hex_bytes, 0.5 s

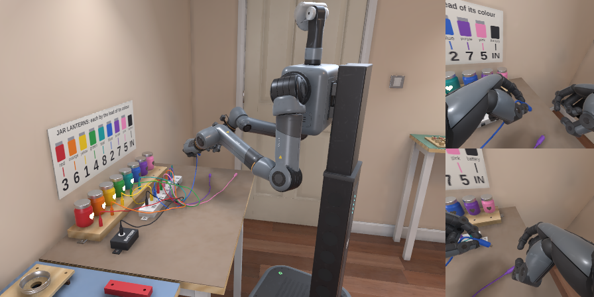R -50 496 1448, -25 87 -42, -65 17 74, 8, tips 17 29 108, 25 63 109, 6 44 75, -13 40 67. L -111 471 1368, 20 72 66, 94 5 -35, 0, tips 25 -44 121, 25 -62 123, 6 -35 75, -12 -33 68. Base. Camera 617, 0 31 95, 100 -1 0

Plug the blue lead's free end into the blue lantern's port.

69487392F6F04306E5EA880080080080080080080080080080080080071E5B364097959B46FFFF800800800800800800800800800800800800800800800
